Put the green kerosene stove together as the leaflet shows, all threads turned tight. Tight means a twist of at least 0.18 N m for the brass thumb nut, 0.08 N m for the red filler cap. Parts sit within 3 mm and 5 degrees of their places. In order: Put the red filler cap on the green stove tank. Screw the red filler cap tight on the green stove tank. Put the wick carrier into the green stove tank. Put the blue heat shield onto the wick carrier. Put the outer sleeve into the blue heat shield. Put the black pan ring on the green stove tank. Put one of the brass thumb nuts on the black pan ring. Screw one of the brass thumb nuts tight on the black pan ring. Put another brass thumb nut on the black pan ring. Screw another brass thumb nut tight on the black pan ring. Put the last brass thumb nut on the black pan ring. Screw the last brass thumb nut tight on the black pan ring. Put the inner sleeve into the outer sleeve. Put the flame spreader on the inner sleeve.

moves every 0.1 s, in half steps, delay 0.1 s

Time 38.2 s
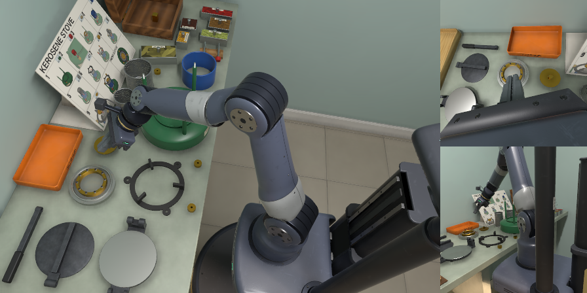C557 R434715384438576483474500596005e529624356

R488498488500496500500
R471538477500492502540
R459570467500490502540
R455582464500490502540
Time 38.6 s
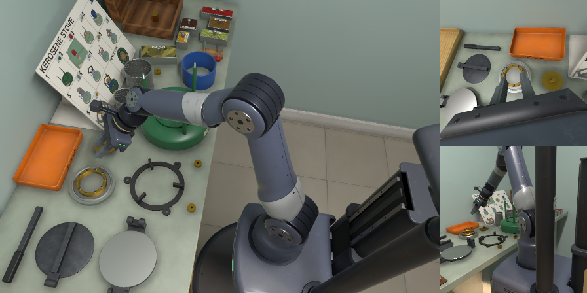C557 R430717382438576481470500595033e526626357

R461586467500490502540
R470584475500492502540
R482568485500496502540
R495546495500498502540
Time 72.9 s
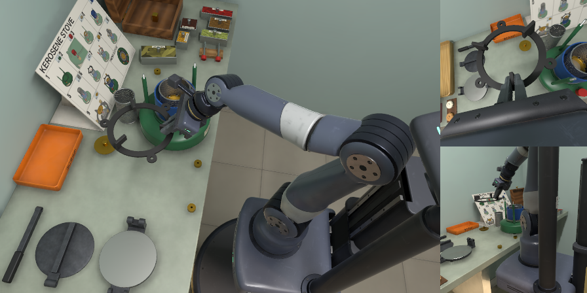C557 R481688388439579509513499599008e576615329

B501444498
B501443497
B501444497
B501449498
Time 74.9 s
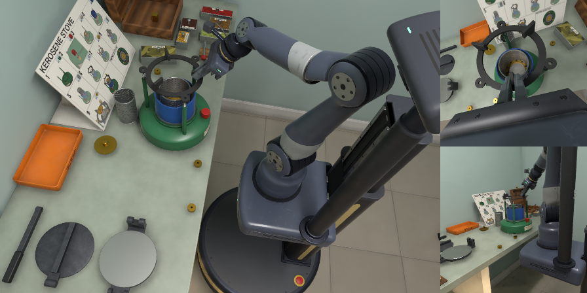C557 R500692439439579510514499599008e579615369

hold
R500498500
R500504500
R500512500
R498518500501502504500
R498520500
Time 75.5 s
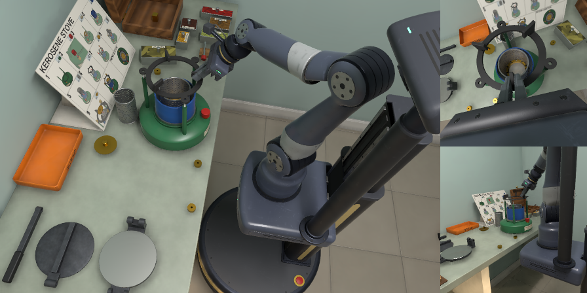C557 R499694439439579510514499599008e579615369

R500522500
R502520500
R500516500
R500512500
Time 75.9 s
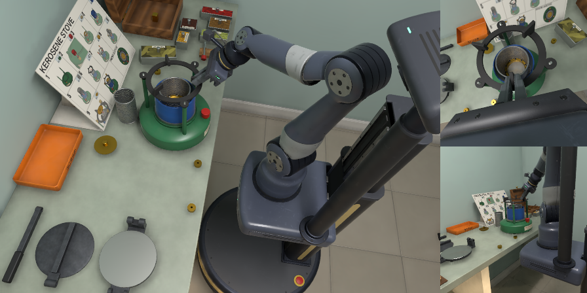C557 R499699439438578510515499599008e577615371

hold
hold
R500502500500500498516
hold
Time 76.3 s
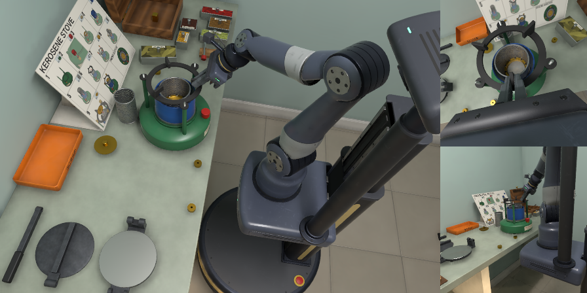C557 R499700439438578510515499599008e577615372

hold
hold
hold
hold
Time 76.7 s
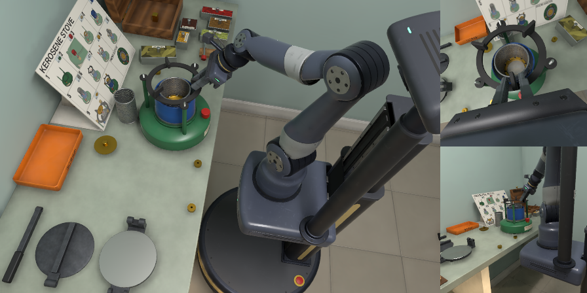C557 R499701439439578510515499599024e577615372

R500486502
R500470500502496498500
R502452490515478492500
R504442478529458487504
R504456466542436481500
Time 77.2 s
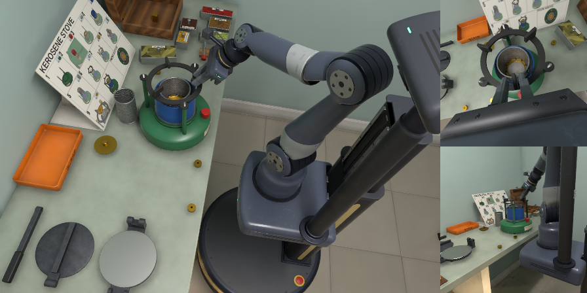C557 R499694438440579510508494599024e579615369

R505478460549420476505
R505496458551410472500
R507508457547408471503
R505514458543406473500
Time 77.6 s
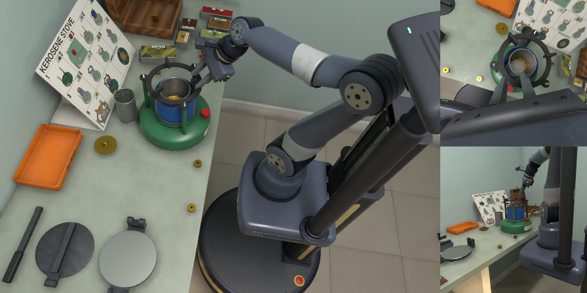C557 R500688430450586509452464580029e585616366

R505516460540406476500
R505518458537404476500
R507520459533404475504
R507520459528400476500
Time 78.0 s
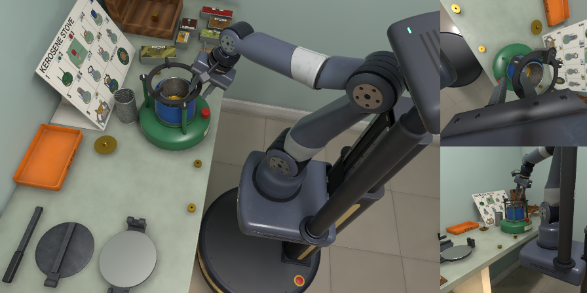C557 R502692421463593507408463514032e588617368

R507520457526400478503
R507522459522400477500
R507528459518398477500
R505534458514396478500
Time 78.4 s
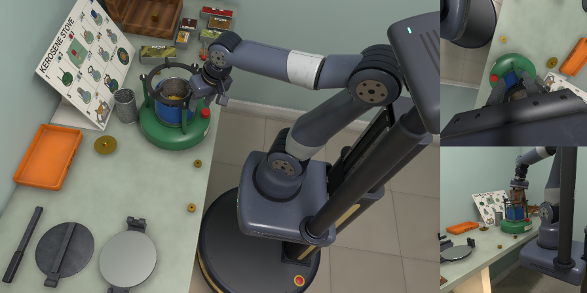C557 R503697411477597504422484440039e588616373

R505540456512396480504
R507556459507400481500
R506572464503408482500
R504590476500434486500
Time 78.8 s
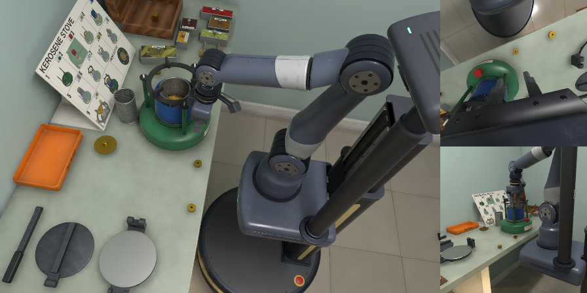C557 R504706402492600502486501401043e583615378

R502604486499464492500
R501606494498486498500
R500608498
R500604502
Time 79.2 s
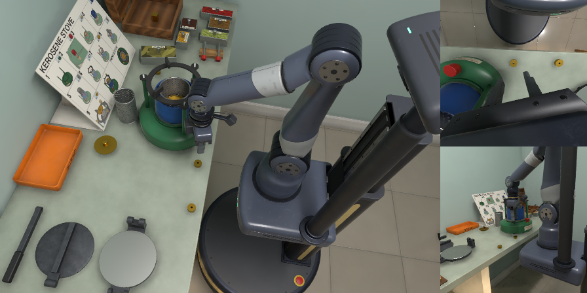C557 R504728398499600501520501402043e566614383

R500590502
R500564500
R500538500
R502518500
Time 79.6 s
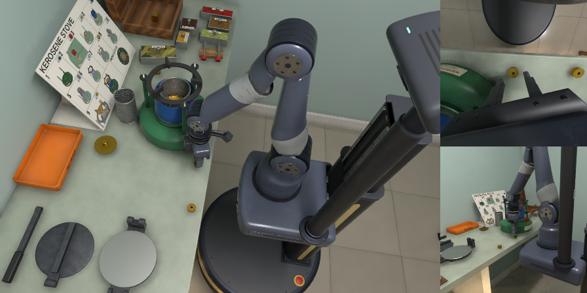C557 R504748398499600500520501402043e547617388

hold
hold
hold
hold
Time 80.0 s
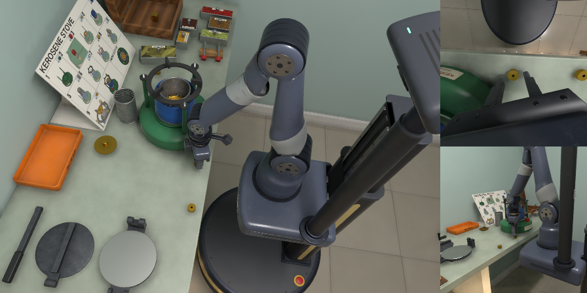C557 R504750398498600500520501402043e544618388

hold
R502512502502500500496
R502524502
R502530502500500500496
R502528502500500500496
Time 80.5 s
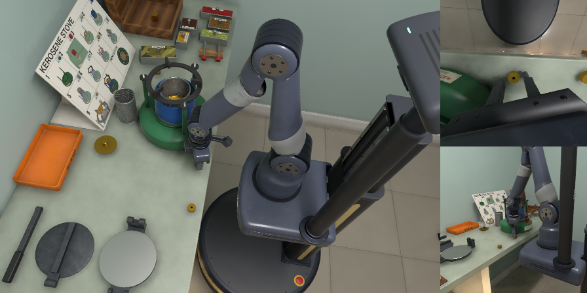C557 R504754398498600501520502402039e541619389

R500516500
R500504500500500500496
hold
R502498500500500500496
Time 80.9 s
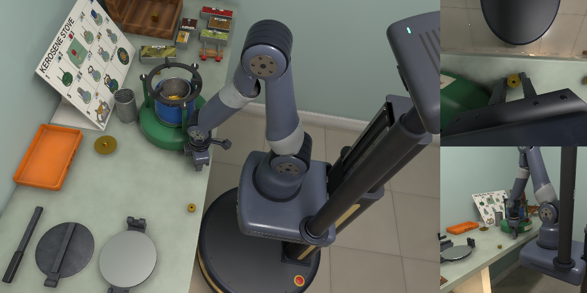C557 R504757398499600501520501402031e536621390

hold
R500500500500500500496
hold
R500500500500500500496
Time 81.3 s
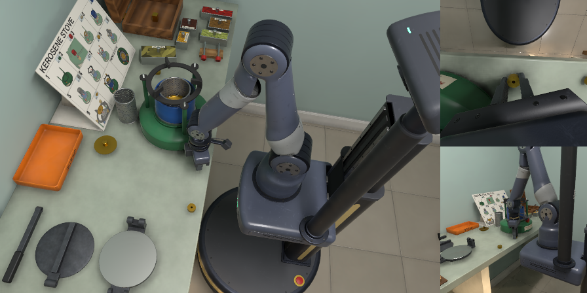C557 R504757398499600501520501402025e537621390

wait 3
R500486502500490500500
R500468502500474500500
R502440500500454500500
R502414500500434500500
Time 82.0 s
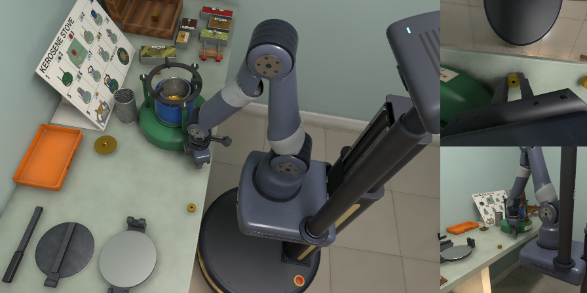C557 R504754398499600501529502404024e540619389

R502396500500420500500
R500392500500414498500
R498390502500410498500
R497390508500406498500
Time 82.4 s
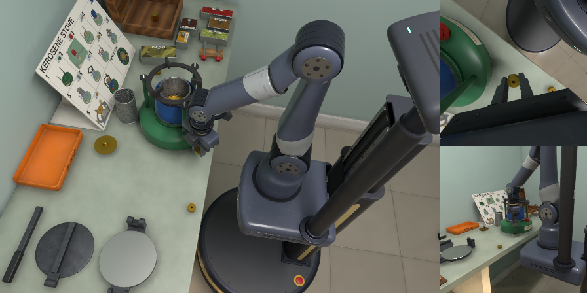C557 R504732398498600502576502435024e563614383

R488394520498402498500
R478396535498398498500
R469408552500396500500
R461416562500394500500
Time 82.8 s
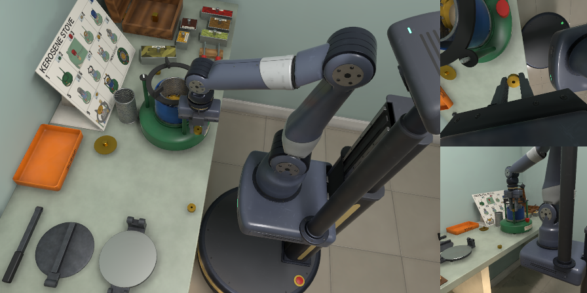C557 R502709402499600501600501503024e576614380

R459428566500400498500
R461440562502412500500
R475474542502440500500
R488504522500470500500
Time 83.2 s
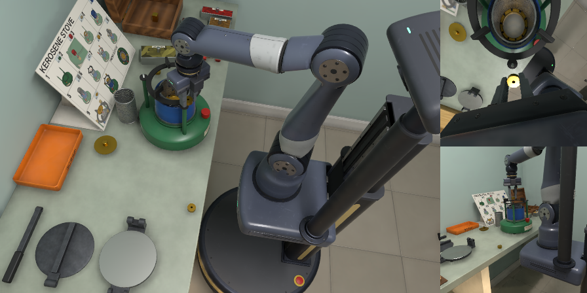C557 R494692416499600501572500570024e570614382

R494510509500488500500
hold
hold
hold
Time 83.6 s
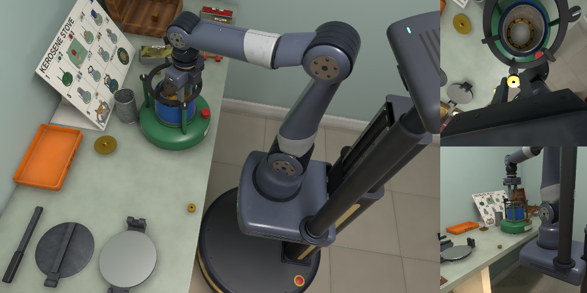C557 R492693418499600501561500579024e567614383

hold
R500506500
R500514500
R500520502
R500524502
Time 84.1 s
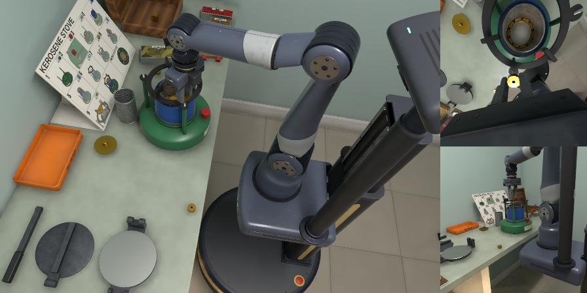C557 R492694418499600501561500579024e566614384

R500524502
R500520500500500502500
R502516500
R502512500
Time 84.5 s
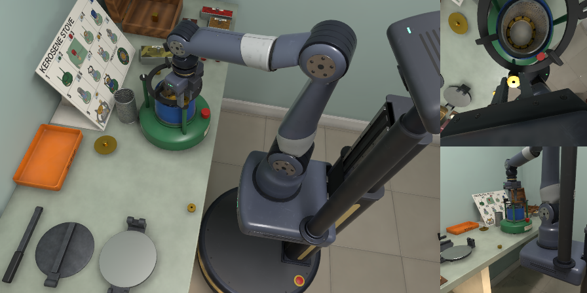C557 R492699419498600501561500579024e565614384

R500508500
hold
hold
R500502502500546500500
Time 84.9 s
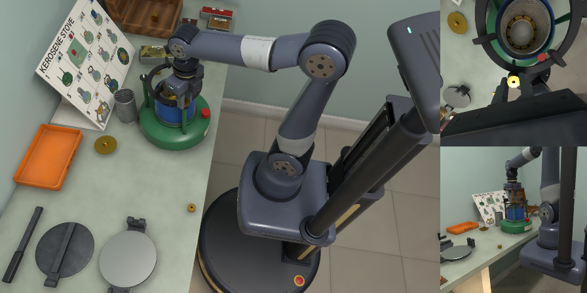C557 R492701419498600501561500579024e565614384

R500502502500592500500
R500502502500608500500
R500502500500610500500
R500502500500610500500
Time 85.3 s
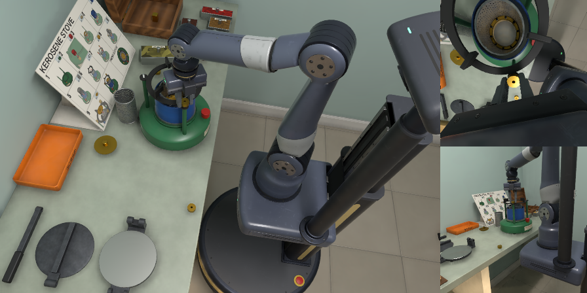C557 R492701419498600502597501526024e565614384

R500502500498610502500
R498502500498612502500
R498502500500614500500
R498502502500610500500
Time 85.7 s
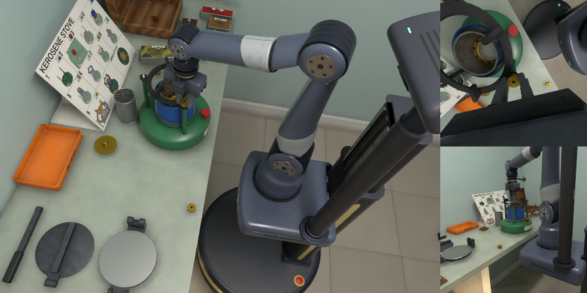C557 R492701419499600501584502445025e565614384

R498502502500612502500
R498502502500614502500
R498502502500610502500
R498502502500610502500
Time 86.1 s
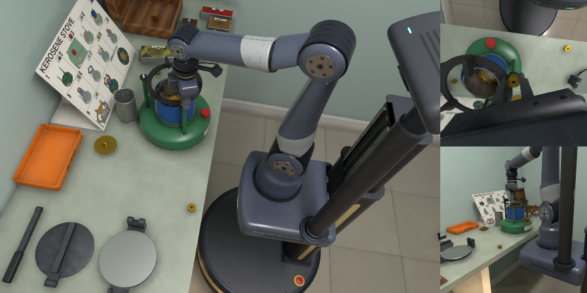C557 R493701419499600502516502401024e564614384

R498502502500610502500
R498502502500612502500
R498502502500612502500
R498502502500614502500
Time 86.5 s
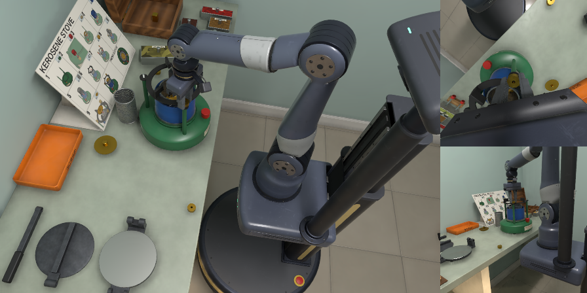C557 R492701418499600502437501422024e564614384

R498502502500612502500
R498502502500610502500
R498502502500612502500
R500502502500612502500
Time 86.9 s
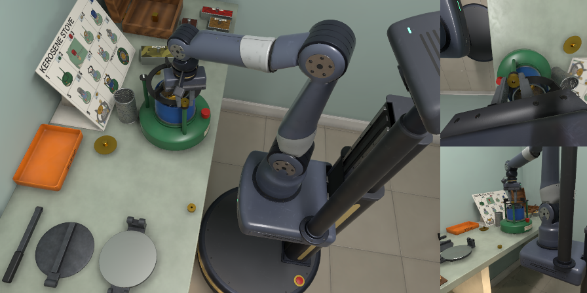C557 R492701418499600501400499494024e564614384

R500502502500614502500
R500502502500612502500
R500500502500612502500
R500500502500612502500
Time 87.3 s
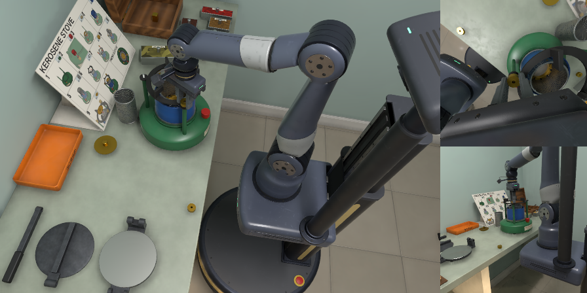C557 R492701418499600501429498570025e564614384

R500500502500612502500
R500500502500610500500
R500500502500604500500
R500500502500566500500
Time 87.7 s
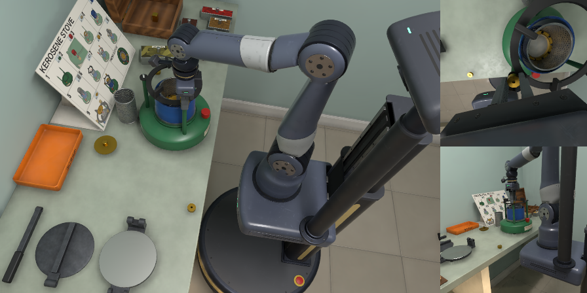C557 R492701419499600501504499600024e564614384

hold
hold
hold
R500500502500450500510
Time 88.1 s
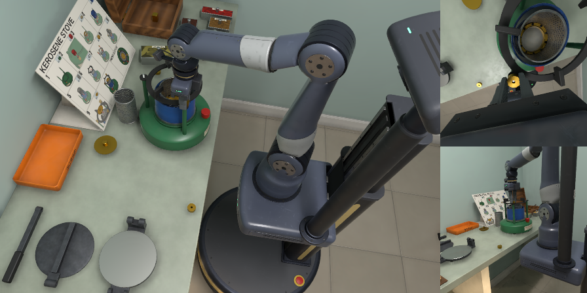C557 R492701419499600501523499597024e564614384

R500500502502400500500
R500500502502384500500
R500500500500382500500
R500500500500380500500
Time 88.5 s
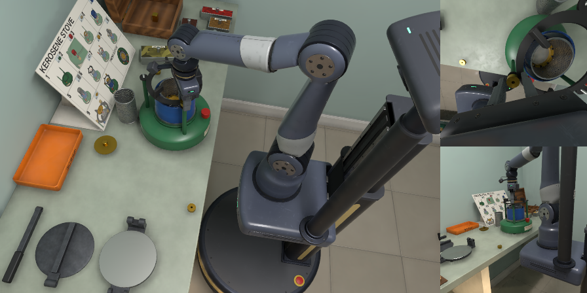C557 R492701419498600502455498589034e564614384

R502500500500382500500
R502500500500380500500
R502500500500380498500
R500500500500382498500
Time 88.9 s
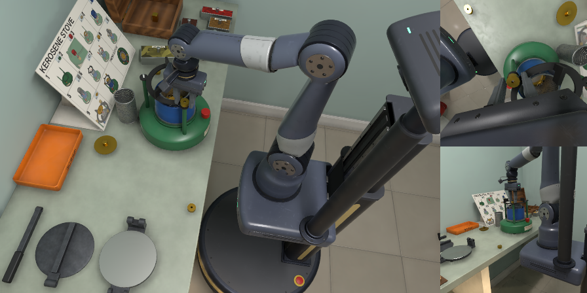C557 R492701419498600501402498520034e565614384

R500498500500382500500
R500498500500382500500
R500500500502384500500
R500500500502382500500
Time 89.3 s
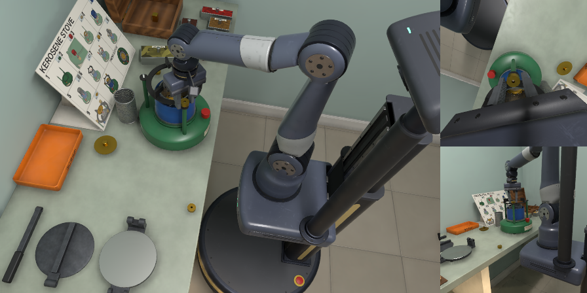C557 R492701419498600501423500436034e564614384

R502500500500380500500
R502500500500382498500
R500500502500382498500
R500498500500382500500
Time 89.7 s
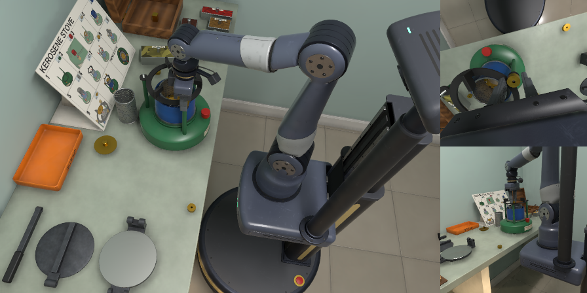C557 R492701419499600501503501400034e565614384

R502498500500382500500
R502500500502382500500
R500500502502382500500
R500500500500382500500
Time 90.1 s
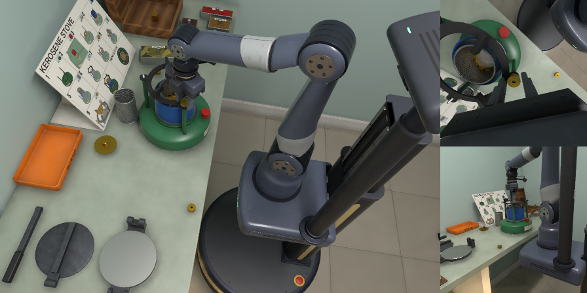C557 R492701419498600502580502440034e565614384

R500500500500382500496
R500498500500384500500
R502498500502396500496
R502500502500480500500
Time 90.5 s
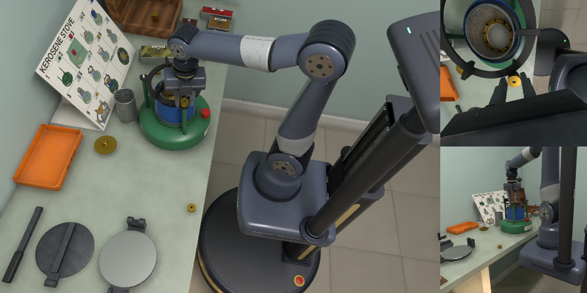C557 R492701419498600501597501523028e564614384

R500500502500572500496
R500500500500612500500
R500500500500618500500
R498500500498618500500
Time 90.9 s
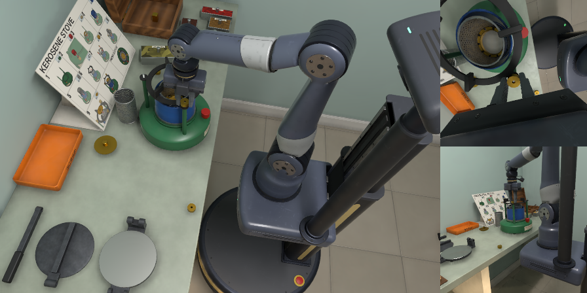C557 R492701419498600502597502474026e565614384

R498500500500618502496
R498500500500620502500
R498500500500620502500
R498500502500618502500
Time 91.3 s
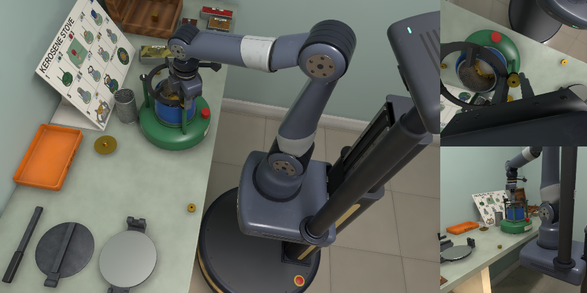C557 R493701419499600501539502408026e565614384

R498500502500616502500
R498500502500616502500
R498500502500620502500
R498500502500620502500
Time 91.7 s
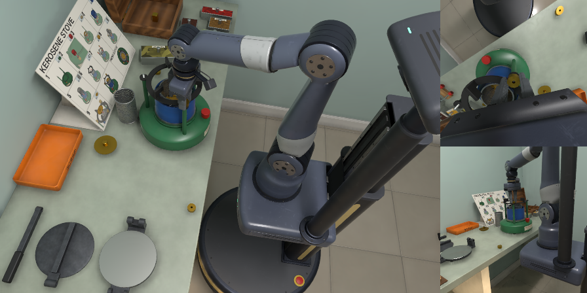C557 R493701418499600502453501412026e565614384

R498500502500618502500
R498500502500618502500
R498500502500618502500
R498500502500620502500
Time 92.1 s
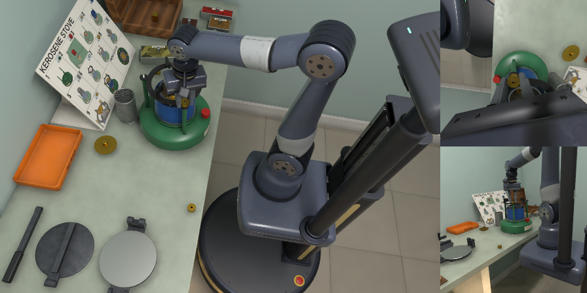C557 R492701418499600502402499481026e564614384

R500500502500618502500
R500500502500618502500
R500500502500618502500
R500500502500618502500
